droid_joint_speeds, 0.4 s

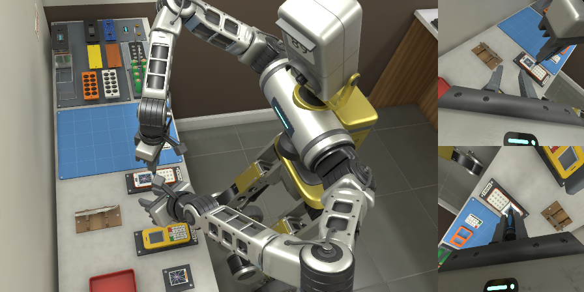R joints 119 20 -122 101 -65 67 106, 423 -70 114, 0 0 -100, 62 78 0, 16. L joints 120 41 -132 118 -93 13 -163, 461 42 139, 37 -67 -64, -88 -48 0, 34. Torso joints 349. Base. Camera 572 534 1006, -30 -54 -78, -93 34 12

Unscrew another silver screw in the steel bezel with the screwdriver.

[0.20, -0.11, -0.25, 0.03, 0.22, -0.21, 1.97, 1.00, 0.00, 0.00, 0.00, 0.00, 0.00, 0.00, 0.00, 0.69, 0.000, 0.000, 0.000, 0.000]
